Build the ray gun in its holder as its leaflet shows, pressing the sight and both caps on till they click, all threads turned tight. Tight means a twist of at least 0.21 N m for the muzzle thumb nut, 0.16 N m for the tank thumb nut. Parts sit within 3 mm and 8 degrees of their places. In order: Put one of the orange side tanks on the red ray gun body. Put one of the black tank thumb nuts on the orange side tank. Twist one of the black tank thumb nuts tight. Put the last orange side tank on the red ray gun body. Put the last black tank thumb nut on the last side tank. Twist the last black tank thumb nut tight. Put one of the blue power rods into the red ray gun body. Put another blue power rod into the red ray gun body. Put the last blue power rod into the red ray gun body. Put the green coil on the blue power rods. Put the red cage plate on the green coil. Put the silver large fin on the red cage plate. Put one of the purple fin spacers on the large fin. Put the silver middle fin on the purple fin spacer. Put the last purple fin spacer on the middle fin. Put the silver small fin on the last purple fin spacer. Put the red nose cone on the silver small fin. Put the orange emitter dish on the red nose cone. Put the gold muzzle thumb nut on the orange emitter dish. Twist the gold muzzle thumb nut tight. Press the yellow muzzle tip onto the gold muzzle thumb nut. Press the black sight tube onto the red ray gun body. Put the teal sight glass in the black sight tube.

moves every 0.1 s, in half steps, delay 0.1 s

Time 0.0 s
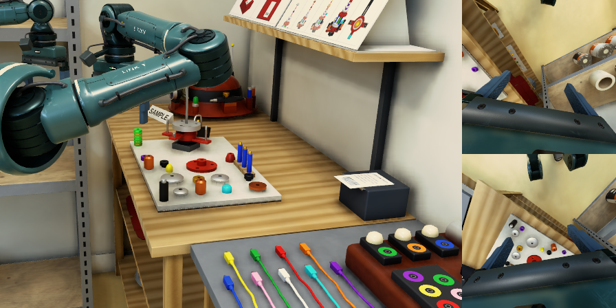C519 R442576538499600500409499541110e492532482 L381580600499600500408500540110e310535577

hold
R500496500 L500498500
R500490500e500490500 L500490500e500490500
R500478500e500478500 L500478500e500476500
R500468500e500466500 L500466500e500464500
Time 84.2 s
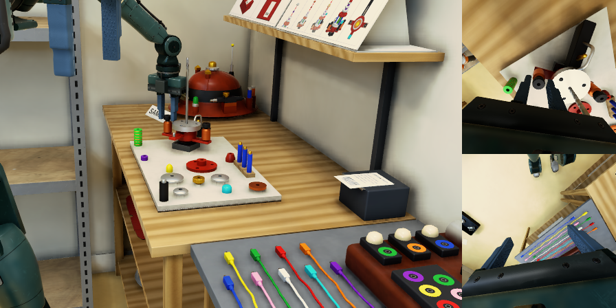C519 R462524404500600501520499598110e418480343 L457603634499600501597501475032e413502594

L501500502500390500500
L500500500500392500500
L500500500500392500500
L502500499500392500500e494504502
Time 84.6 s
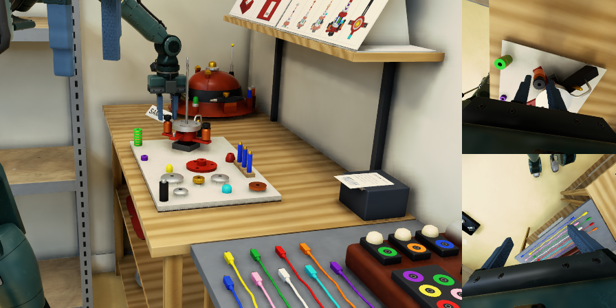C519 R462524404500600501520499598110e418480343 L457603634499600501586501551032e413502593

L500500500500390500500
L500500500500392500500
L498500501500390500500
L500500500500390500500
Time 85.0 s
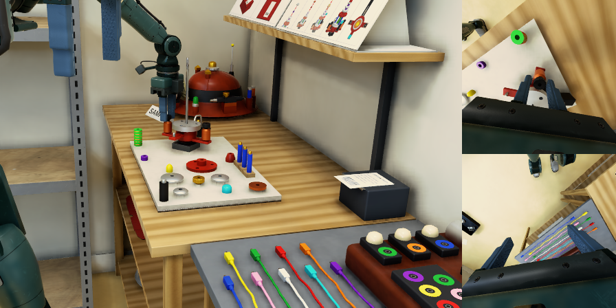C519 R462524404500600501520499598110e418480343 L457603634499600501525500597032e413502594

L500500500500392500500
L500500500500392500500
L500500500500390500500
L500500500500390500500
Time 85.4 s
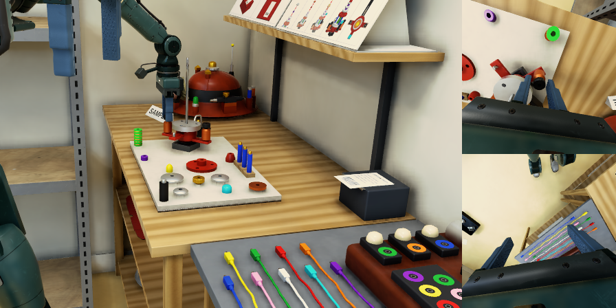C519 R462524404500600501520499598110e418480343 L457603634499600501449499586032e413502593

L502500499500392500500
L502500499499392498500
L500500500500390500500
L500498503500398500500
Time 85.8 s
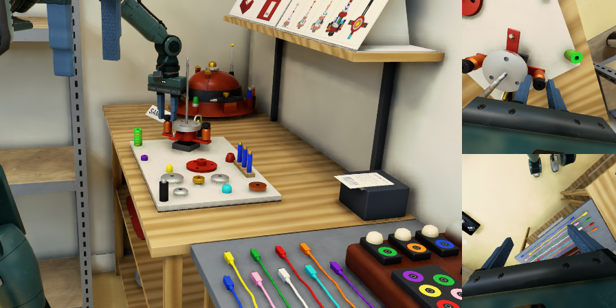C519 R462524404500600501520499598110e418480343 L457603634499600500403499525032e413502593

L500500500500434500500
hold
L500500500
L498500501500500500483
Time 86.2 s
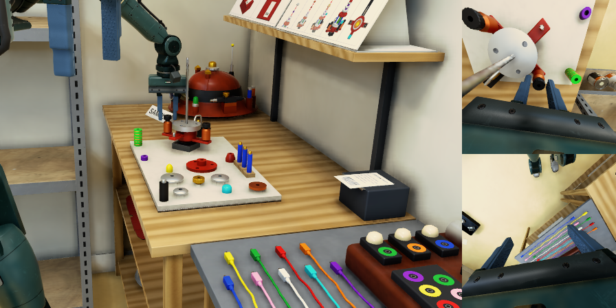C519 R462524404500600501520499598110e418480343 L457603634499600500401499486032e413501593

hold
L500500500
hold
L500500500500508500500
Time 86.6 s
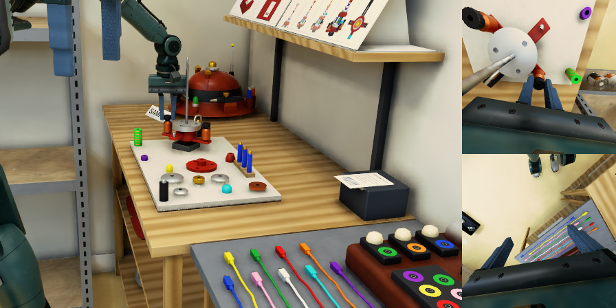C519 R462524404500600501520499598110e418480343 L457603634499600500401499486022e413501593

L500500500500544500492
L500500500500584500500
L500500500500604500500
L500500500500608500500
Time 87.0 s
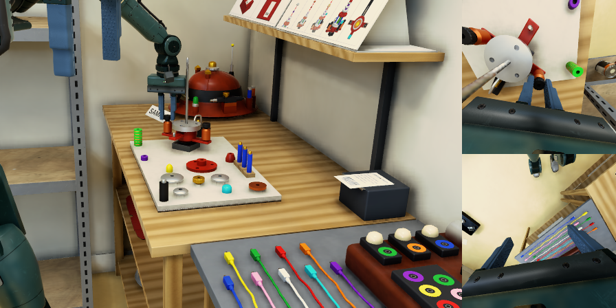C519 R462524404500600501520499598110e418480343 L457603634499600500403499525021e413502593

L500500500500610500500
L502500499500610500500
L502500499500608500500
L502500499500608500500
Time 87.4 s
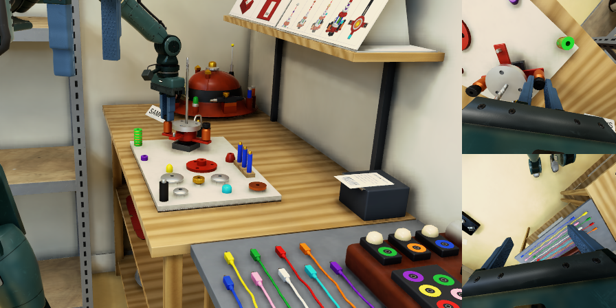C519 R462524404500600501520499598110e418480343 L457603634499600501449499586021e413502593

L502500499499610498500
L502500499499610498500
L502500499500608500500
L502500499500608500500
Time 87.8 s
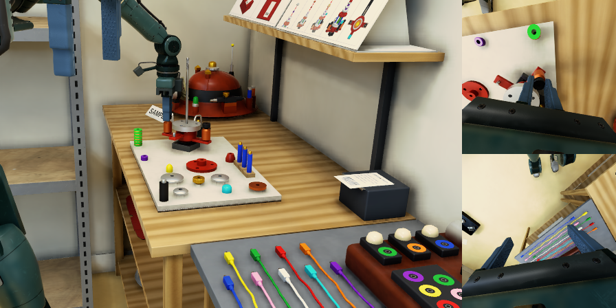C519 R462524404500600501520499598110e418480343 L457603634499600501525500597021e413502593

L502500499499608498500
L500500497499610498500
L500500497499610498500
L500500497500608500500
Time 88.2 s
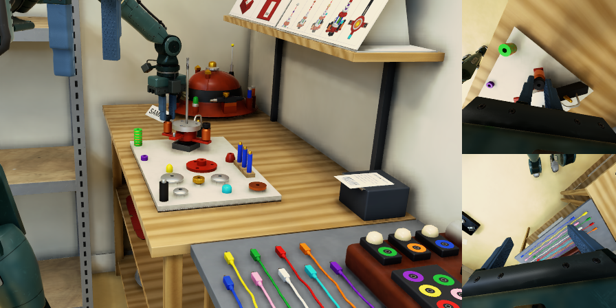C519 R462524404500600501520499598110e418480343 L457603634499600501587501550021e413502593

L500500497500608500500
L500500497499610498500
L500500497499608498500
L500500497499602498500
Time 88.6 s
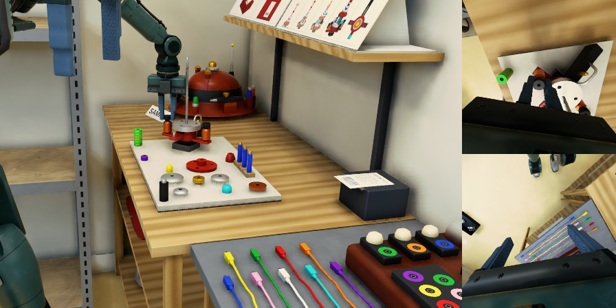C519 R462524404500600501520499598110e418480343 L457603634499600501597502475021e413502593

L500498497499566498500
L502498499499526498500
hold
hold
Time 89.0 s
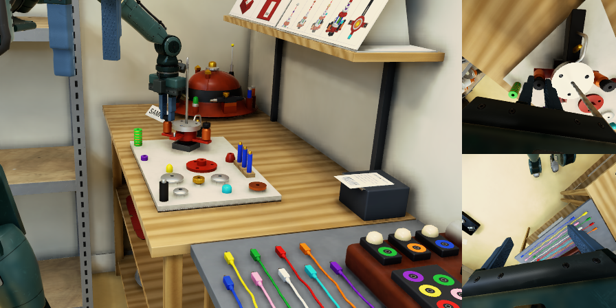C519 R462524404500600501520499598110e418480343 L457603634499600501580502440021e413502593

L500498497500500500510
hold
hold
L498500501499498498500
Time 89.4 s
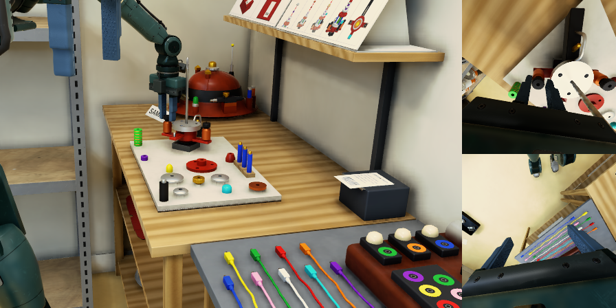C519 R462524404500600501520499598110e418480343 L457603634499600501579502439031e413502594

L498502501499492498500
L500500500500456500500
L500500500500416500500
L500500500500396500500
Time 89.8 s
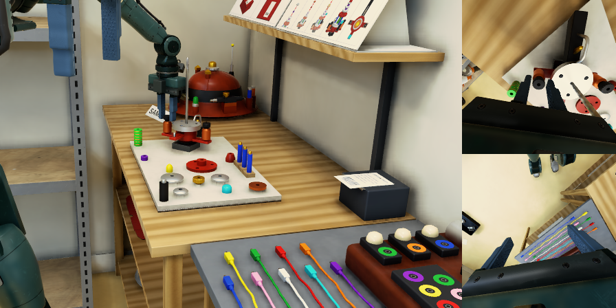C519 R462524404500600501520499598110e418480343 L457603634499600501591501458031e413502594

L500500500500392500500
L500500500498390501500
L500500500498392501500
L500500500500392500500
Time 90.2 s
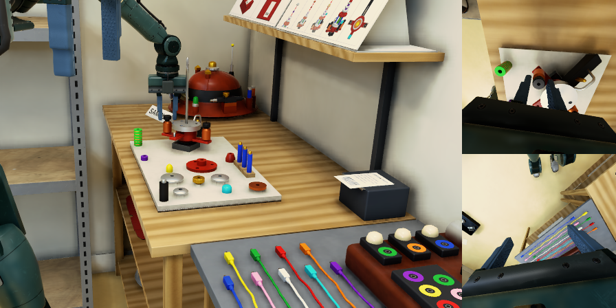C519 R462524404500600501520499598110e418480343 L457603634499600500594501534031e413502593

L500500500500392500500
L500500500500390500500
L500500500500392500500
L500500500500392500500
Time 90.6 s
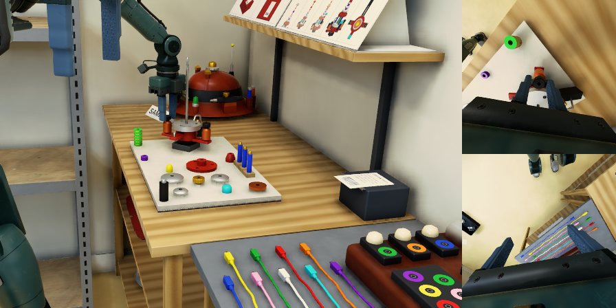C519 R462524404500600501520499598110e418480343 L457603634499600500543500590031e413501593

L501500502500390500500
L500500500500392500500
L500500500500392500500
L500500500500390500500
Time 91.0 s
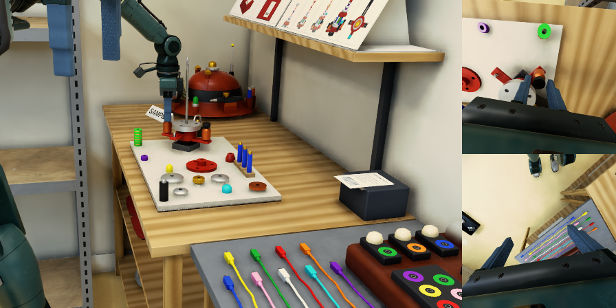C519 R462524404500600501520499598110e418480343 L457603634499600501467499594031e414501593

L500500500500390500500
L500500500498392501500
L500500500500392500500
L500500500500390500500
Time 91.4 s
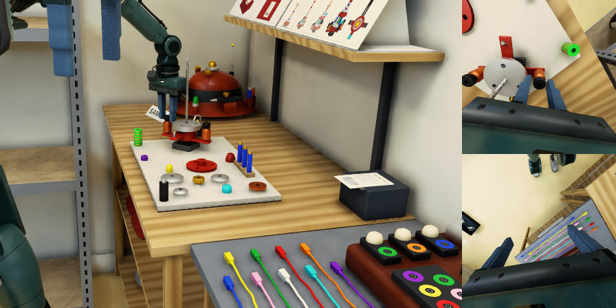C519 R462524404500600501520499598110e418480343 L457603634499600500410499543031e414501593

L500500500500398500500
L500498500500434500500
hold
L500500500
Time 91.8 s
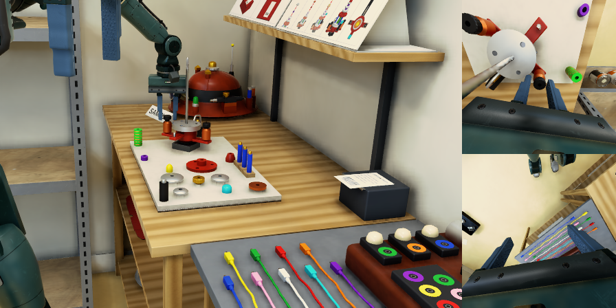C519 R462524404500600501520499598110e418480343 L457603634499600501401499486031e414501593

L500500500500500500483
hold
hold
hold
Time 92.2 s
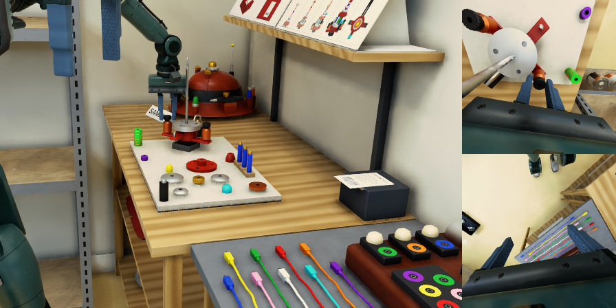C519 R462524404500600501520499598110e418480343 L457603634498600501401499486022e414501593

L502500499499508498500
L502500499499544498492
L502500499500584500500
L502500499500604500500
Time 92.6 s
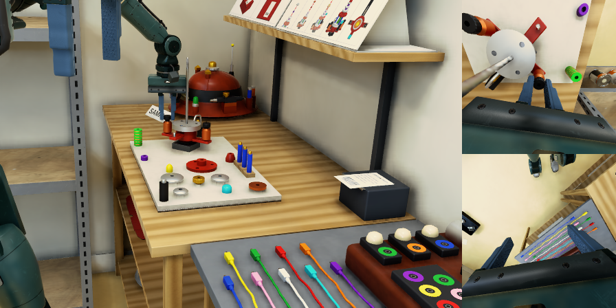C519 R462524404500600501520499598110e418480343 L457603634499600501400499507021e414501593

L502500499499608498500
L502500499499608498500
L502500499500608500500
L502500499500610500500
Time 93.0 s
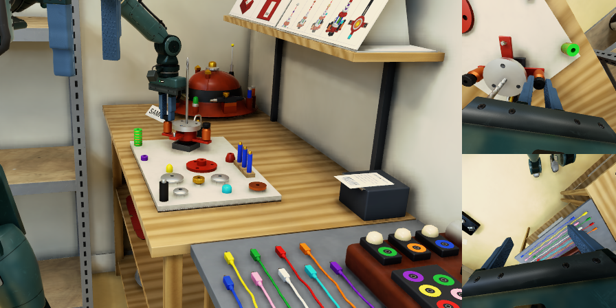C519 R462524404500600501520499598110e418480343 L457603634499600501433498574021e414501593

L502500499499610498500
L502500499499610498500
L502500499499610498500
L502500499500610500500
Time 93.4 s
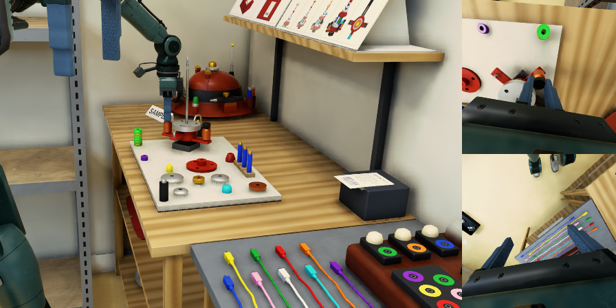C519 R462524404500600501520499598110e418480343 L457603634499600501506499600021e414501593

L502500499500608500500
L502500499500608500500
L502500499499608498500
L502500499499610498500
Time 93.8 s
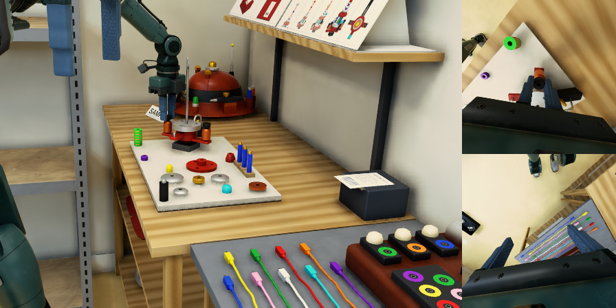C519 R462524404500600501520499598110e418480343 L457603634499600501574501567021e414501593

L502500499500610500500
L502500499500610500500
L500500497499610498500
L500500497499608498500
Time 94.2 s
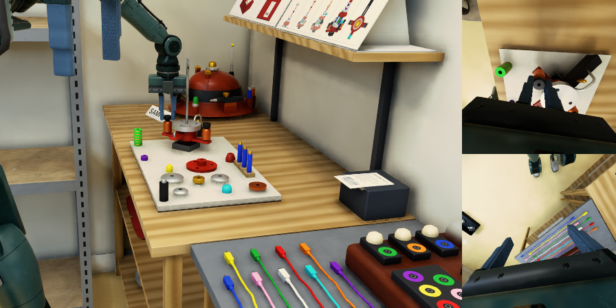C519 R462524404500600501520499598110e418480343 L457603634499600501600502494021e413502593

L502500499500602500500
L502500499500564500500
L502500499499526498500
hold
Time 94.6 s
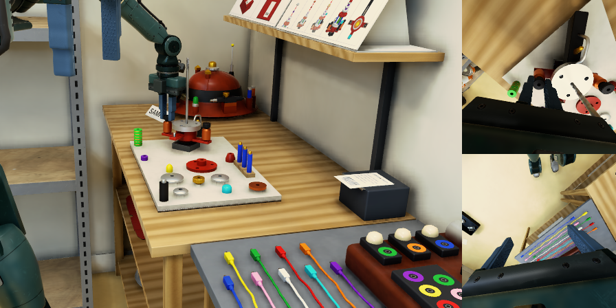C519 R462524404500600501520499598110e418480343 L457603634499600501580502440021e413502593

hold
L502500499500500500510
hold
hold
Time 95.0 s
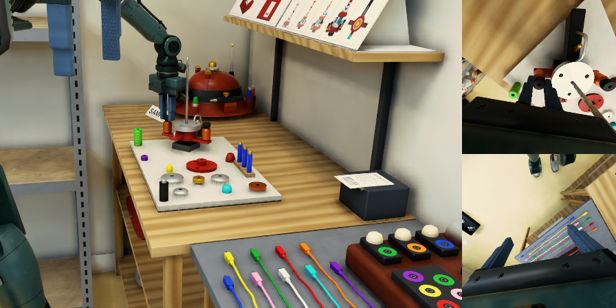C519 R462524404500600501520499598110e418480343 L457603634499600501580501439027e413502593

hold
L498498501500492500500
L498498501500456500500
L498500501500416500500
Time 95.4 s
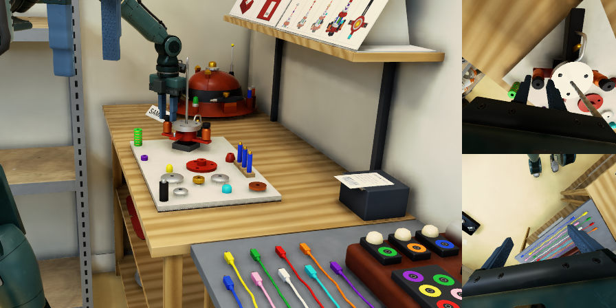C519 R462524404500600501520499598110e418480343 L457603634499600501583501444031e413502593

L498500501500396500500
L500500500500392500500
L502500499500390500500
L500500500500390500500
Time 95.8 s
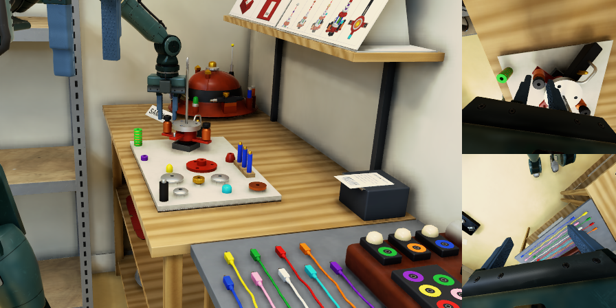C519 R462524404500600501520499598110e418480343 L457603634499600501599501514031e414501593

L500500500500392500500e497504503
L500500500500392500500
L502500499500392500500
L498500501500390500500
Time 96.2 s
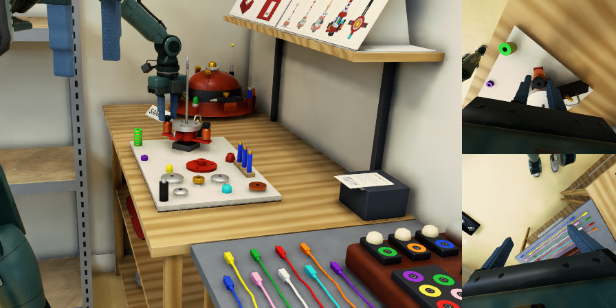C519 R462524404500600501520499598110e418480343 L457603634499600501560500580031e413502593

L500500500500390500500
L500500500500392500500
L500500500498392501500
L500500500500392500500
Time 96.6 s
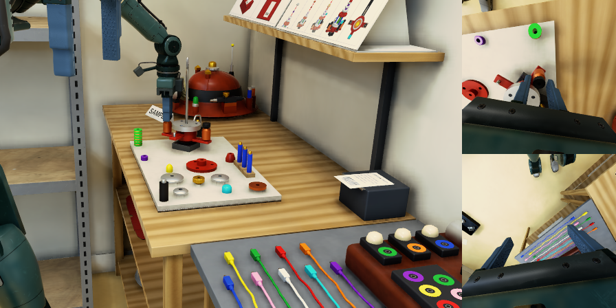C519 R462524404500600501520499598110e418480343 L457603634499600501486499599031e414501593

L500500500500390500500
L500500500500390500500
L500500500500390500500
L502500499500392500500
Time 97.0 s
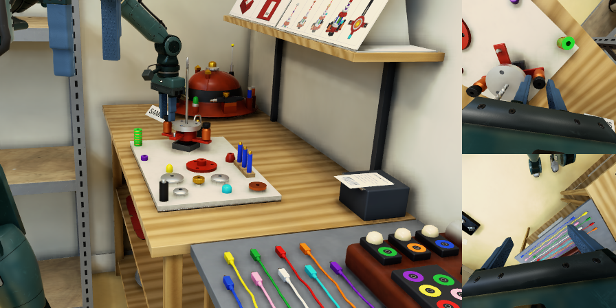C519 R462524404500600501520499598110e418480343 L457603634499600501420498560031e414501593

L500500500500392500500
L500500500500398500500
L500500500500434500500
hold
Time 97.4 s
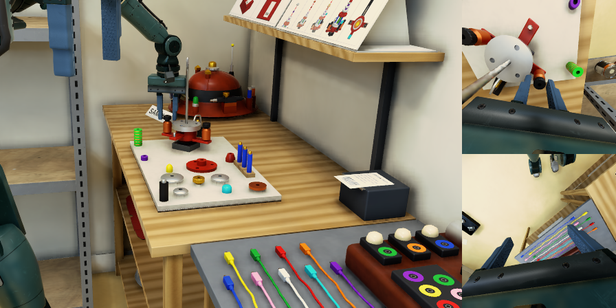C519 R462524404500600501520499598110e418480343 L457603634499600500400499490031e414501593

L500500500500496500500
L500500500500500500483
hold
hold
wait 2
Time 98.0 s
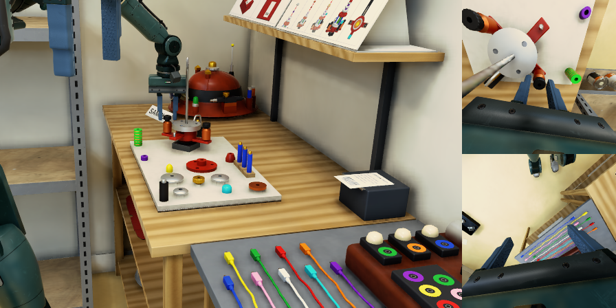C519 R462524404500600501520499598110e418480343 L457603634498600500401499486031e414501593

hold
hold
hold
L502500499500506500500
L502500499500544500492
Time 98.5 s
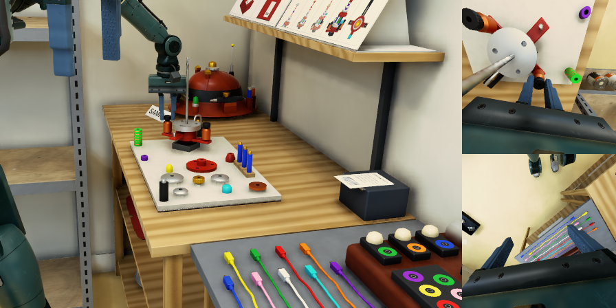C519 R462524404500600501520499598110e418480343 L457603634498600500401498486022e414501593

L500500500499584498500
L500500500499604498500
L502500499500608500500
L502500499500608500500
